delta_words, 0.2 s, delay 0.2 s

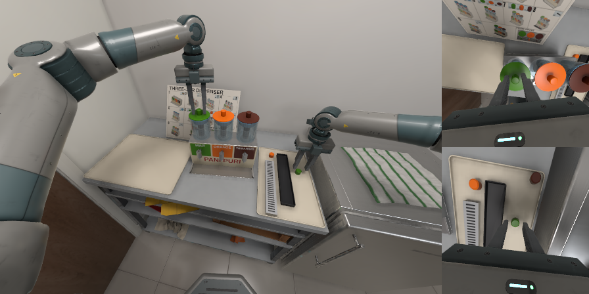R 373 532 447, 0 100 0, 98 0 -20, 41. L -90 297 549, 0 100 0, 100 0 7, 34. Base. Head 2 42. Camera 581, 0 67 74, 100 0 0

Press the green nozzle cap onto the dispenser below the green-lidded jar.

R up 1 tipaway 6 tipright 1 L left 4 up 26 away 1 B500500500
